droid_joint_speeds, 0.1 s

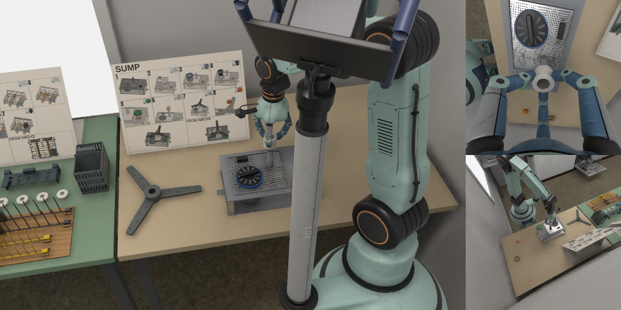R joints -28 4 118 -5 50 54, 330 177 199, -1 0 -100, 92 -39 -1, 30, tips 0 -22 146, 20 12 146, -20 11 146. Torso joints 260. Base. Camera -504 406 1066, 67 -10 -74, -17 -99 -2

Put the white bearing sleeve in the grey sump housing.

[0.07, 0.07, -0.04, 0.08, 0.03, -0.12, 0.89, 0.000, 0.000, 0.000, 0.000, 0.000, 0.000, 0.000, 0.000, 0.000, 0.000, 0.000, 0.000, 0.00]
